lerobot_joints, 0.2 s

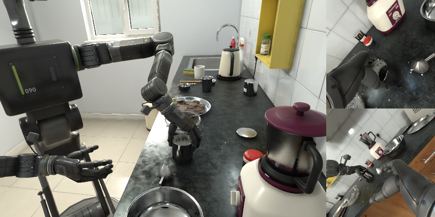R joints 67 33 -112 109 -60 -37 -149, 396 88 996, -3 100 -9, 100 4 1, 96, tips 15 -11 123, 21 104 125, 4 104 125, -12 105 122, -28 100 105. L joints 101 60 -119 108 -131 66 -87, 494 351 969, 0 0 -100, -86 -52 0, 71, tips 15 -1 126, 21 -86 126, 4 -87 126, -13 -83 122, -28 -85 109. Torso joints 369. Camera 980 -40 1410, -76 50 -42, 57 82 -6
{"right_j1.pos": 66.5, "right_j2.pos": 32.6, "right_j3.pos": -111.8, "right_j4.pos": 109.5, "right_j5.pos": -59.6, "right_j6.pos": -37.4, "right_j7.pos": -148.6, "right_grip.pos": 100, "right_thumb_x.pos": 15.2, "right_thumb_y.pos": -10.8, "right_thumb_z.pos": 123.3, "right_index_x.pos": 21.2, "right_index_y.pos": 104.0, "right_index_z.pos": 124.5, "right_middle_x.pos": 4.1, "right_middle_y.pos": 104.1, "right_middle_z.pos": 125.0, "right_ring_x.pos": -12.3, "right_ring_y.pos": 104.8, "right_ring_z.pos": 121.5, "right_little_x.pos": -27.6, "right_little_y.pos": 100.0, "right_little_z.pos": 104.6, "left_j1.pos": 100.7, "left_j2.pos": 60.4, "left_j3.pos": -119.2, "left_j4.pos": 108.1, "left_j5.pos": -131.3, "left_j6.pos": 66.5, "left_j7.pos": -86.7, "left_grip.pos": 74, "left_thumb_x.pos": 14.8, "left_thumb_y.pos": -1.1, "left_thumb_z.pos": 125.6, "left_index_x.pos": 21.2, "left_index_y.pos": -86.3, "left_index_z.pos": 125.9, "left_middle_x.pos": 4.2, "left_middle_y.pos": -87.4, "left_middle_z.pos": 125.6, "left_ring_x.pos": -13.0, "left_ring_y.pos": -82.7, "left_ring_z.pos": 121.7, "left_little_x.pos": -27.9, "left_little_y.pos": -84.7, "left_little_z.pos": 109.2, "t1.pos": 368.7}

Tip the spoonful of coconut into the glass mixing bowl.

{"right_j1.pos": 66.5, "right_j2.pos": 32.6, "right_j3.pos": -111.8, "right_j4.pos": 109.5, "right_j5.pos": -59.7, "right_j6.pos": -37.5, "right_j7.pos": -148.6, "right_grip.pos": 100, "right_thumb_x.pos": 15.3, "right_thumb_y.pos": -11.0, "right_thumb_z.pos": 123.4, "right_index_x.pos": 21.2, "right_index_y.pos": 104.1, "right_index_z.pos": 124.5, "right_middle_x.pos": 4.1, "right_middle_y.pos": 104.3, "right_middle_z.pos": 125.0, "right_ring_x.pos": -12.3, "right_ring_y.pos": 105.0, "right_ring_z.pos": 121.5, "right_little_x.pos": -27.5, "right_little_y.pos": 102.3, "right_little_z.pos": 103.5, "left_j1.pos": 100.3, "left_j2.pos": 61.1, "left_j3.pos": -118.6, "left_j4.pos": 101.7, "left_j5.pos": -129.2, "left_j6.pos": 63.9, "left_j7.pos": -90.5, "left_grip.pos": 58, "left_thumb_x.pos": 14.5, "left_thumb_y.pos": -14.8, "left_thumb_z.pos": 126.8, "left_index_x.pos": 20.7, "left_index_y.pos": -75.2, "left_index_z.pos": 125.6, "left_middle_x.pos": 4.7, "left_middle_y.pos": -76.9, "left_middle_z.pos": 124.1, "left_ring_x.pos": -13.0, "left_ring_y.pos": -82.0, "left_ring_z.pos": 121.6, "left_little_x.pos": -27.8, "left_little_y.pos": -84.7, "left_little_z.pos": 109.2, "t1.pos": 368.8}
